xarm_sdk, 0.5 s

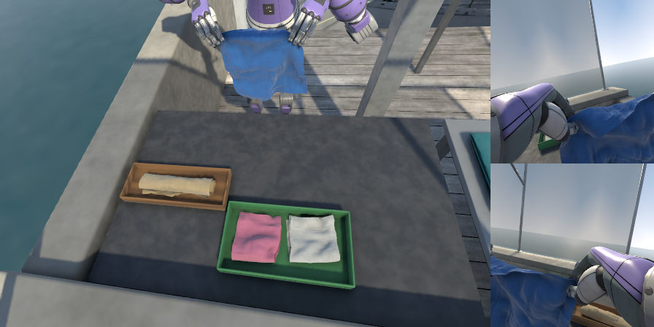R 558 -99 1161, 40 53 -75, 88 0 47, 0, tips 15 46 121, 22 56 125, 4 56 124, -13 53 122. L 559 132 1161, 41 -47 -78, -88 0 -47, 0, tips 15 -45 122, 21 -58 125, 4 -59 125, -12 -54 122. Base. Camera 1306 142 1647, -51 -16 -85, -14 98 -11
right.set_servo_cartesian([557.9, -99.4, 1161.4, 147.9, -27.9, 106.4])
right.set_gripper_position(0)
right.move_thumb(14.9, 45.9, 121.3)
right.move_index(22.2, 56.2, 124.5)
right.move_middle(4.2, 55.8, 123.9)
right.move_ring(-12.7, 52.6, 122.0)
left.set_servo_cartesian([558.5, 131.6, 1161.1, -149.2, -24.4, -103.9])
left.set_gripper_position(0)
left.move_thumb(15.2, -44.7, 121.8)
left.move_index(21.3, -58.2, 124.8)
left.move_middle(4.4, -58.6, 124.8)
left.move_ring(-12.4, -54.4, 121.6)
base.move(0.0, 0.0, 0.0)

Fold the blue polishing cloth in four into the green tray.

right.move_thumb(18.1, 61.3, 113.5)
right.move_index(20.6, 44.4, 119.7)
right.move_middle(4.5, 50.8, 121.8)
right.move_ring(-12.7, 52.5, 122.0)
left.set_servo_cartesian([558.8, 131.6, 1161.3, -149.2, -24.4, -103.9])
left.move_thumb(17.4, -62.0, 113.8)
left.move_index(20.4, -46.2, 120.2)
left.move_middle(4.1, -52.4, 122.0)
left.move_ring(-12.4, -54.3, 121.7)
base.move(0.1, 0.1, 0.0)
